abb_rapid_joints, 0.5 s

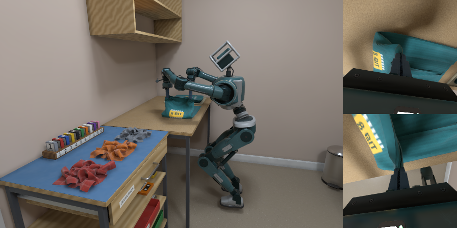R joints 111 4 -84 100 -68 94 98, 319 67 961, -1 0 -100, -1 -100 0, 3. L joints 104 17 -85 72 101 -102 -124, 521 67 962, -1 -1 -100, 0 -100 1, 3. Torso joints 256. Base. Camera -25 1751 1303, 28 -92 -27, -96 -29 -2
T_ROB_R: MoveAbsJ [110.6,4.1,-83.9,99.6,-68.0,93.7,97.8], vmax, fine, tool0;
T_ROB_R: g_MoveTo 3.4;
T_ROB_L: MoveAbsJ [103.6,17.2,-85.3,71.8,100.6,-101.7,-123.9], vmax, fine, tool0;
T_ROB_L: g_MoveTo 3.5;
Set_torso [255.7];
Set_base [0.0,0.0,0.0];

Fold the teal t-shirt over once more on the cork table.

T_ROB_R: MoveAbsJ [110.6,4.1,-83.9,99.7,-68.0,93.7,97.9], vmax, fine, tool0;
T_ROB_R: g_MoveTo 1.6;
T_ROB_L: g_MoveTo 2.2;
Set_base [1.7,-73.0,0.0];
